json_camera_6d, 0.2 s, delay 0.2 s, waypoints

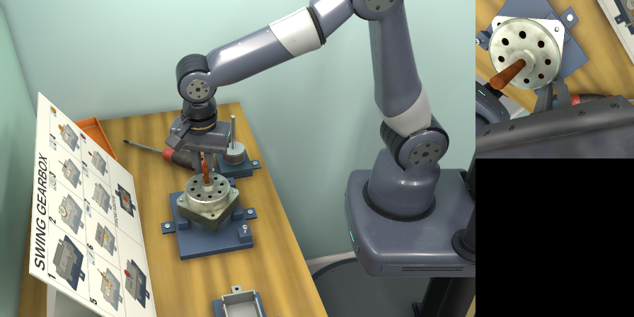R -70 29 1082, 2 77 64, -98 -11 16, 11. Base. Camera 791, -1 -77 -63
{"arm": {"position": [-0.070, 0.029, 1.082], "rotation": [-0.199, 0.628, -0.752, -0.980, -0.113, 0.165], "gripper": 0.011}, "base": [0.000, 0.000, 0.000]}

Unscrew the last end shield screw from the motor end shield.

{"arm": {"position": [-0.074, 0.030, 1.082], "rotation": [0.373, 0.590, -0.716, -0.928, 0.250, -0.278], "gripper": 0.007}, "base": [0.000, 0.000, 0.000]}
